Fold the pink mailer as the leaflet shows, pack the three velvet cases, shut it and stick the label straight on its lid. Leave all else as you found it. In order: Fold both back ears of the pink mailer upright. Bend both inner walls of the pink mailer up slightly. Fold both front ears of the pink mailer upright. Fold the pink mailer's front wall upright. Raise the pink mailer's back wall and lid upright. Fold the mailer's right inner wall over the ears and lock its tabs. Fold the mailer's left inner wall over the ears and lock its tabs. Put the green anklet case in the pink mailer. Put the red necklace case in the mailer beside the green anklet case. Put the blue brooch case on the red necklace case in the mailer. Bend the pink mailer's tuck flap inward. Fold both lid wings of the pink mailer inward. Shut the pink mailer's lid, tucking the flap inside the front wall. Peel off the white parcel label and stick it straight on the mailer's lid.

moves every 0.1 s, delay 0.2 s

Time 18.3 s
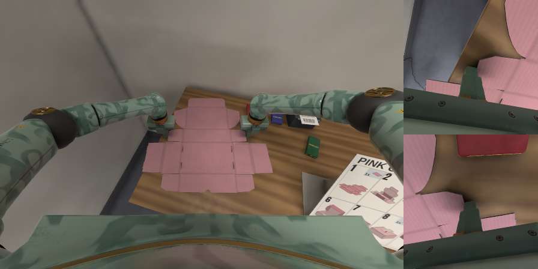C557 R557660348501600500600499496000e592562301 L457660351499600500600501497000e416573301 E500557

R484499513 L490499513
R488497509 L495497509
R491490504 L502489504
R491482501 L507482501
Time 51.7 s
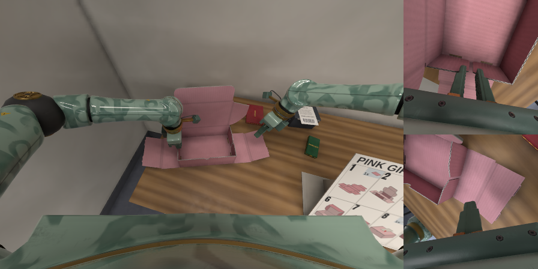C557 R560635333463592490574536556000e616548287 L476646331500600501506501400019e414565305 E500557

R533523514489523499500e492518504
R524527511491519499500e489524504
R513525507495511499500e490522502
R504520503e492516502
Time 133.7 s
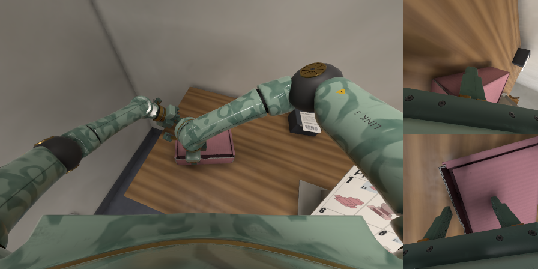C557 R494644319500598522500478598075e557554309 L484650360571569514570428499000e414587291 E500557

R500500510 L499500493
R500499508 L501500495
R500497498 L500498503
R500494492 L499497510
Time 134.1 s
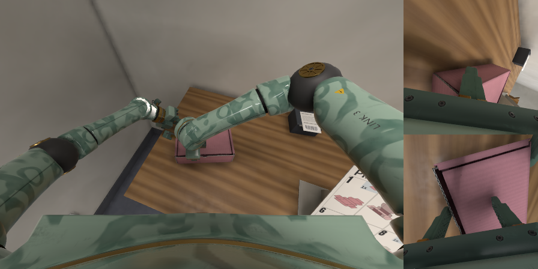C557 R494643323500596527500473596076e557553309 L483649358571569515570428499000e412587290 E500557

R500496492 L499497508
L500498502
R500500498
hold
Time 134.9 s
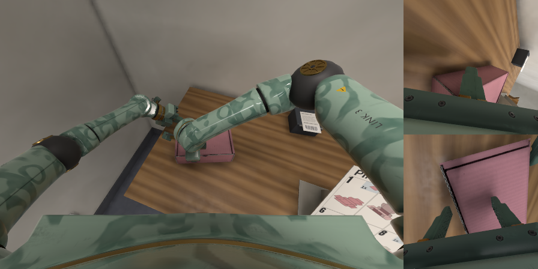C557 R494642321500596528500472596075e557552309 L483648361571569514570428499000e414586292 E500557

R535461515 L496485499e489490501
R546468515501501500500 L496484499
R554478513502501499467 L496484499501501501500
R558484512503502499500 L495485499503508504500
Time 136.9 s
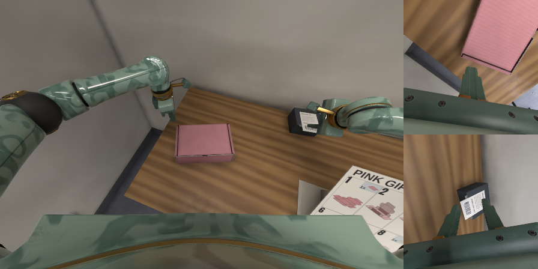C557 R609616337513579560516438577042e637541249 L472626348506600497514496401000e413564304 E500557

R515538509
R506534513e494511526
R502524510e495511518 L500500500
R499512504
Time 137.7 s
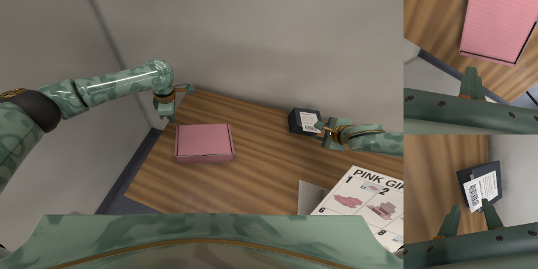C557 R624635338514576563517436574042e636546252 L472626346500600500503500400000e413563305 E500557

R500499500
R501503505
R502511513
R503516517
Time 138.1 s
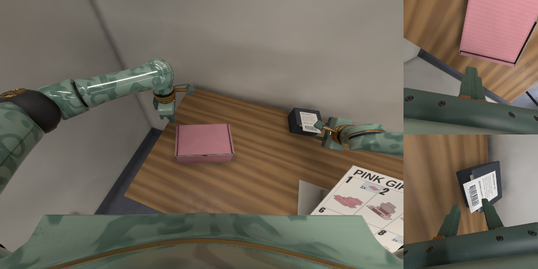C557 R624636339514576563517436574042e636546253 L472626346500600500503500400000e413563305 E500557

R503517516
R502514513500499499500
R502510510
R502505508
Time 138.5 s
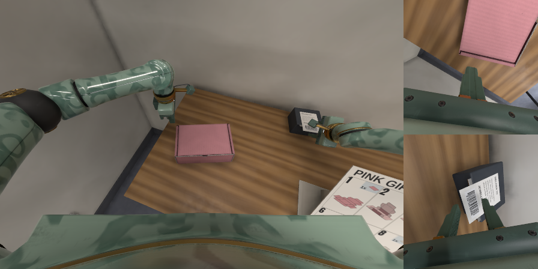C557 R625642345514577563517436575042e633549259 L472626346500600500503500400000e413563304 E500557

R501500506
R501495504
R501491502
R500489501500501500492
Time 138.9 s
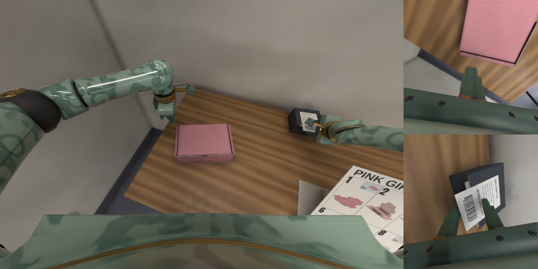C557 R626644348514577563516436575042e631551263 L472626346500600500503500400000e413563305 E500557

R499490499
R500492498500500500460
R500495498
hold
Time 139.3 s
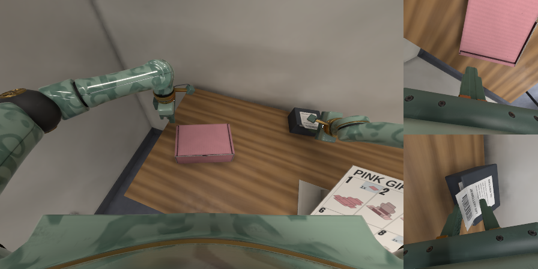C557 R626640349514577563517436575020e632549263 L472626346500600500503500400000e413563305 E500557

hold
R499492497
R497479491
R493465486
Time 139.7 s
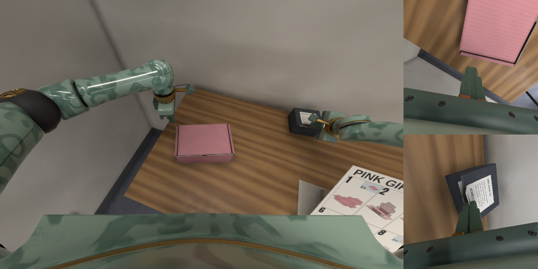C557 R626639348514577563517436575000e633548262 L472626346500600500503500400000e413563305 E500557

R489452486
R478453490
R461464495
R449478500
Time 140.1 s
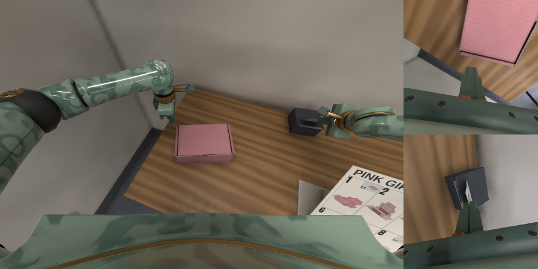C557 R622622343514576563517436575000e636543252 L472626346500600500503500400000e413563305 E500557

R443489504
R441496504
R440499501
R440499498501500500500e479502542
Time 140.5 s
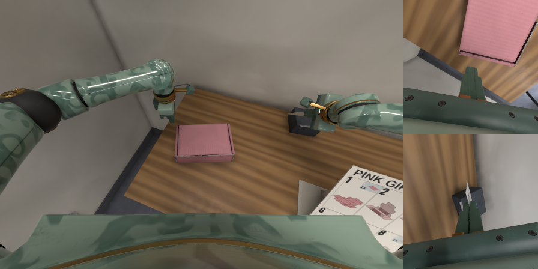C557 R599614344514577563516436575000e635542257 L472626346500600500503500400000e413563305 E500557

R440500495502499500500e475503542
R440501493503497500500e473508539
R441502491506495500500e471513535
R442502490508494500500e467517533
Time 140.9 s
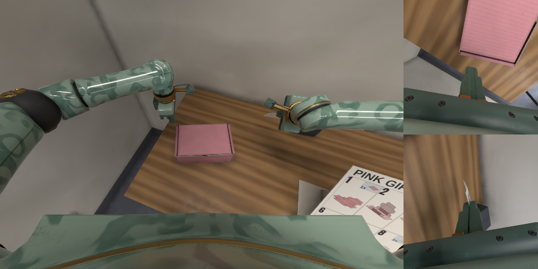C557 R573614343514575564515434574000e626543275 L472626346500600500503500400000e413563305 E500557

R442502489509494500500e462520532
R442503489509494499500
R442503488509493499500
R442505486509493500500
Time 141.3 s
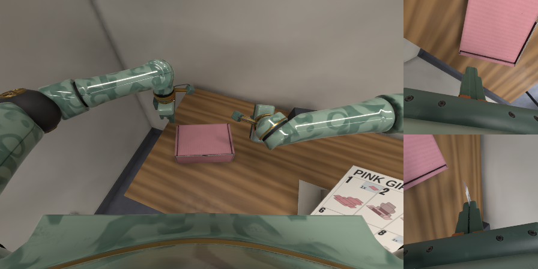C557 R547615339509567574509426566000e612550291 L472626346500600500503500400000e413563305 E500557

R443506484510494500500e451531515
R446507484509494499500e451529510
R451507485508494499500e456527504
R460506487506496500500e464522500
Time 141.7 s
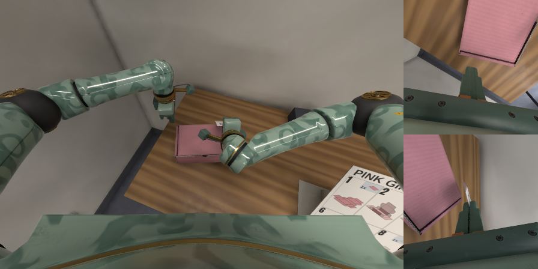C557 R521617333502556583502417556000e591564300 L472626346500600500503500400000e413563305 E500557

R471505490503498500500
R482504494
R492502497
hold
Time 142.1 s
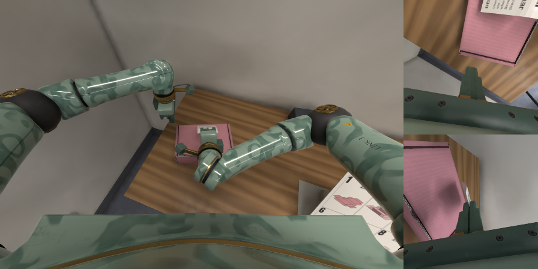C557 R505620329498550587499413550000e574574301 L472626346500600500503500400000e413563305 E500557

R501499500500499500500
hold
R500500499
R499505501 L503500499
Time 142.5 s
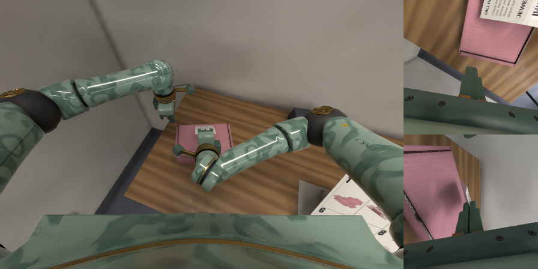C557 R504620328498550587498413550000e573575301 L472626346500600500503500400000e413563305 E500557

R498515503 L510502499
R498522501 L517504500
R500524495e493508496 L522505501
R501523491e494509496 L525505500
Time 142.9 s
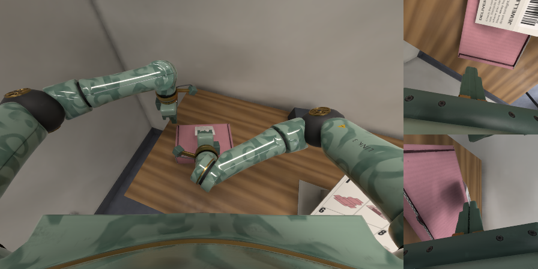C557 R503625329498550587498413550000e572575301 L475626346500600500503500400000e415563305 E500557

R501522491e495510495 L526505500
R500520493e495510494 L522505500
R500517495e496507495 L515503500
R500511497e497504498 L508501500
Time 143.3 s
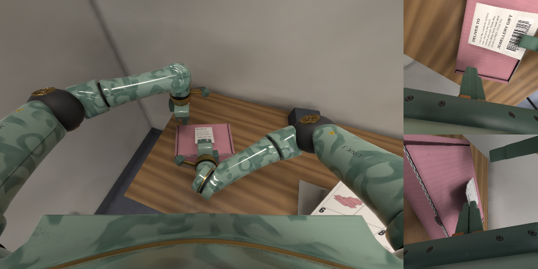C557 R503635326498550587498413550000e569579299 L486629346500600500503500400000e424565307 E500557

L503500500
R500500499
hold
hold
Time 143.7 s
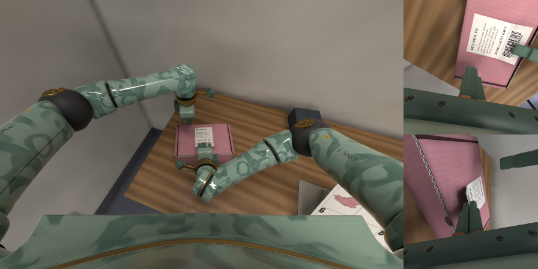C557 R503639325498550587498413550000e568582297 L489630346500600500503500400000e428565308 E500557

L511503499
L523508498
L530515498
L531520498
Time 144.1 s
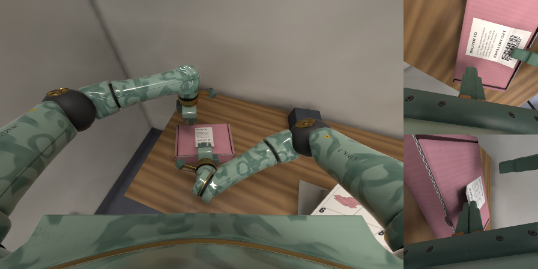C557 R504639325498550587498413550000e568581297 L492631346500600500503500400000e430566308 E500557

L522519499
L511517499
L504515500
L501512500
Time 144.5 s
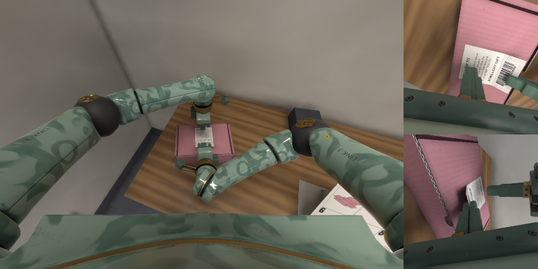C557 R503639325497550587498413550000e568581297 L503639345499600500503500400000e443570307 E500557

L500509500
R500500499500500500514 L500507500
R500499499500500500509 L500506500
R500497500
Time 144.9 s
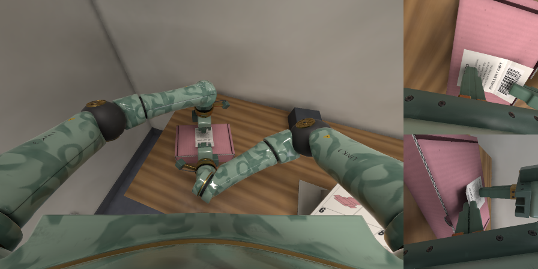C557 R504639325498550587498413550000e568582298 L503643345499600500503500400000e445572306 E500557

hold
R501499500
R507498498
R515497496 L500504500
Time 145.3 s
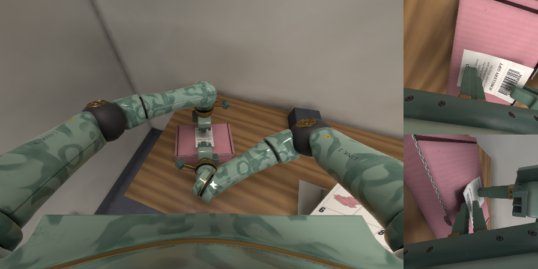C557 R504638325498550587498413550009e568581298 L503643346499600501503501400000e446572306 E500557

R526496496 L500501500
R535494497498500500500e531488501 L500497499
R542487501490501500500e540468508 L500491497
R545478505482501499540e547448510 L500486492500500500528
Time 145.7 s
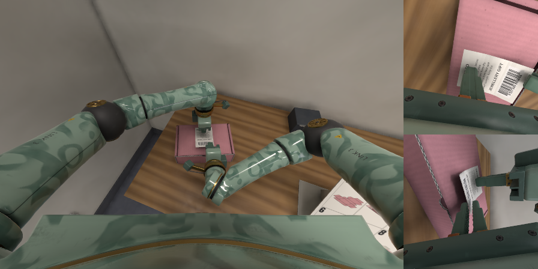C557 R512637323497550586498414550009e575581297 L503643345499600500503500400000e445572306 E500557

R545473509477500498540 L500489477
R544471512476500498540 L501495464
R543470513476501499519 L501503468
R540470513477501499500 L501509480
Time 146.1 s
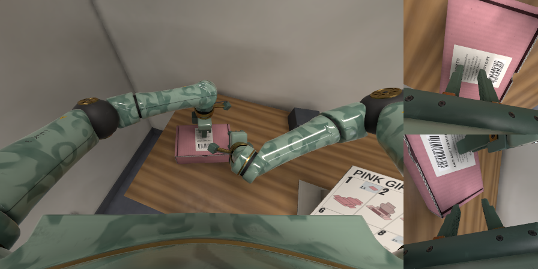C557 R532628326498572569497431572049e595561299 L503639338499600501503501400028e441571306 E500557

R530476510482500500500 L501511491
R519484507488500500500 L500510498
R510491505494500500500 L499509499
L499506499
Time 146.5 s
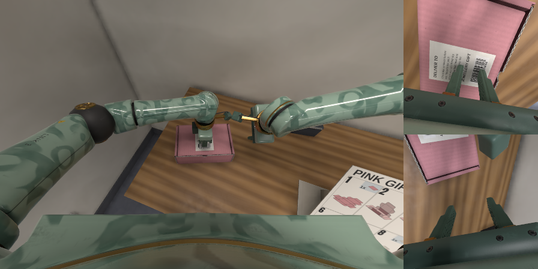C557 R547617330499589546498454589060e612539292 L504643331499600501503501400028e438574305 E500557

L500505499
R500500500
hold
hold
hold
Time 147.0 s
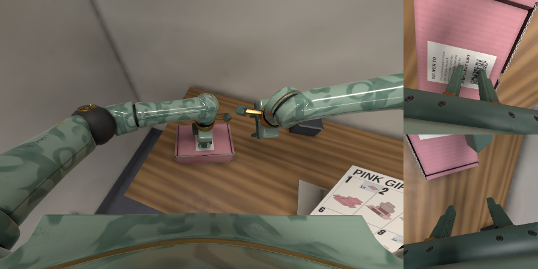C557 R549615331499590543497457590060e614536290 L504644331499600501503501400028e439575305 E500557

hold
R500500501
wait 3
L500500499
L498494499
L493477500499500499500
L487462500499500499532
L476463499
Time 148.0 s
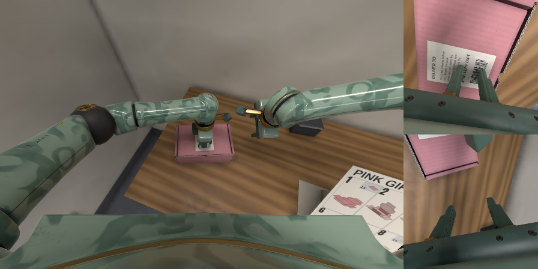C557 R549616331499591543498457590060e613536290 L503642331499600500503501400028e436572305 E500557

L466469499
L459475500
L456479500500500501500
L456481499
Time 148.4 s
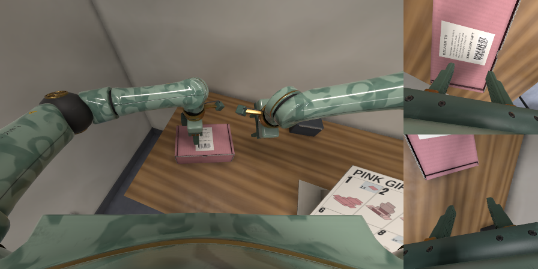C557 R549615331499590543498457590060e614536290 L494628331500600500503500400060e426566307 E500557

L456481499
L459482500
L463485500
L472488500
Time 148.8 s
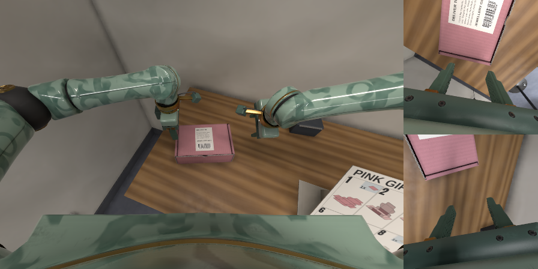C557 R549615331499590543498457590060e614536290 L475619331500600501503501400060e408559304 E500557

L480491500
L490495499
hold
hold
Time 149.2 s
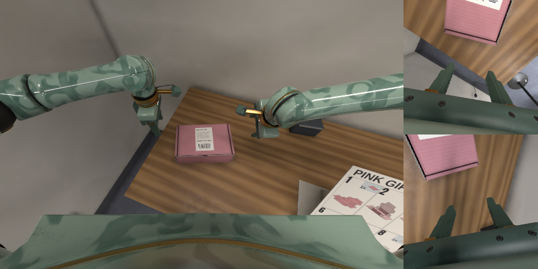C557 R549615331499590543498457590060e614536290 L462614332500600500503500400060e398555299 E500557

L500500500
hold
hold
hold
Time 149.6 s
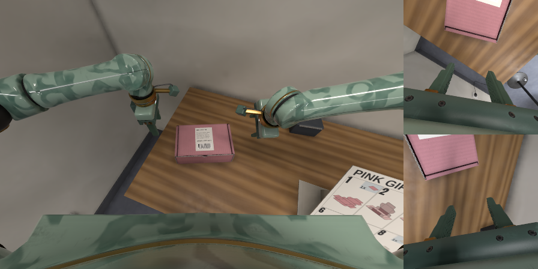C557 R549616331499590543498457590060e614536290 L461614332500600500503500400060e397555299 E500557

hold
hold
hold
hold
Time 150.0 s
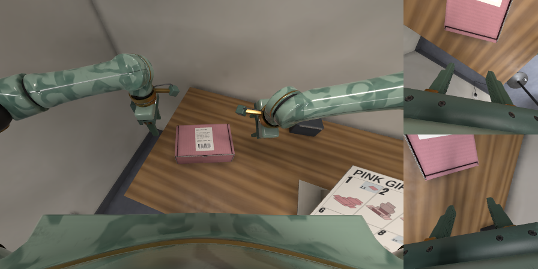C557 R549615331499590543498457590060e614536290 L461614332500600500503500400060e397555299 E500557

done
